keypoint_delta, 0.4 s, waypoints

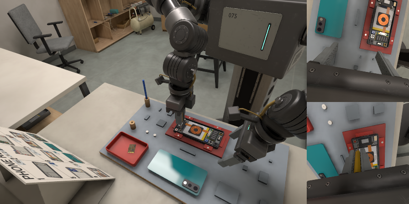R 47 465 436, 0 100 0, 51 1 86, 13. L 170 451 297, -38 88 27, 55 -1 84, 94. Camera 552, -7 65 76, 99 10 0

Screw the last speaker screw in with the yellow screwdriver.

R502503501497501529503500471 L500500500
